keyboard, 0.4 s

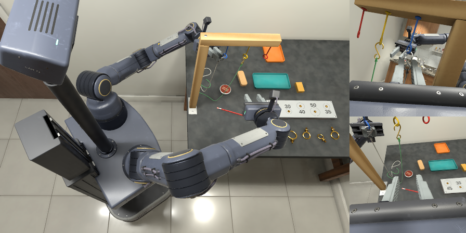R 303 747 440, 0 53 85, 100 -1 0, 34. L 191 735 618, 39 -30 -87, -92 -20 -34, 13. Base. Camera 1103, 2 90 44, 100 -2 0

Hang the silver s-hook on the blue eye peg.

L> d1 l1 x13
